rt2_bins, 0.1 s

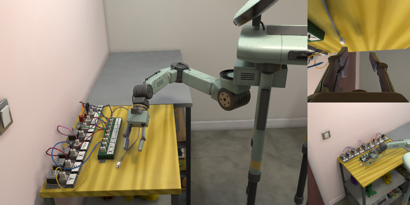R 585 343 71, -6 76 -65, -100 -8 0, 50. Base. Camera 140 1326 754, 30 -86 -42, -95 -31 -5

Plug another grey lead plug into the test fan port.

0 137 131 127 128 128 127 149 128 128 128
